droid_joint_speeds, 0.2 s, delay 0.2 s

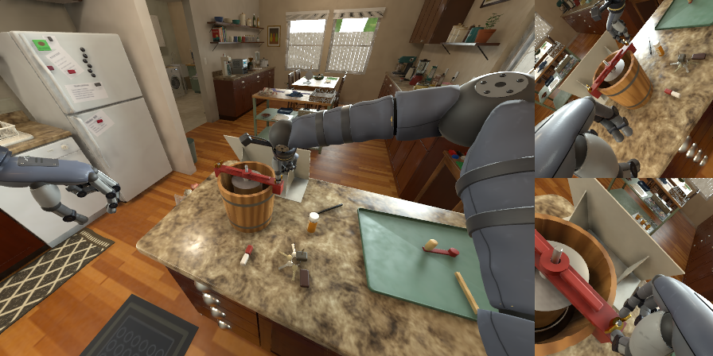R joints 120 22 -124 93 82 -64 89, 616 -111 1139, -5 2 -100, 95 -30 -5, 7, tips 16 33 122, 16 67 124, 6 43 70, -10 40 62, -21 39 56. L joints 138 82 -113 117 117 -73 -15, 420 300 1244, 0 0 -100, -62 78 0, 30, tips 15 -24 124, 24 -69 125, 6 -69 125, -10 -40 66, -21 -39 59. Torso joints 790. Base. Camera 138 -11 1514, 79 -10 -61, -12 -99 0

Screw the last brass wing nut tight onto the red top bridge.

[-0.33, -0.35, 0.28, -0.64, 0.23, -0.99, 0.92, 1.00, 0.000, 0.012, -0.001, 0.000, -0.013, -0.002, 0.000, 0.000, -0.010, 0.000, 0.002, -0.006, -0.003, -0.002, -0.007, -0.01, 0.00, -0.01, 0.02, -0.02, 0.02, 0.00, 0.70, 0.000, 0.000, 0.000, 0.000, 0.000, 0.000, 0.000, 0.000, 0.000, 0.000, 0.000, 0.000, 0.000, 0.000, 0.000, 0.009, 0.000, 0.000, 0.00]
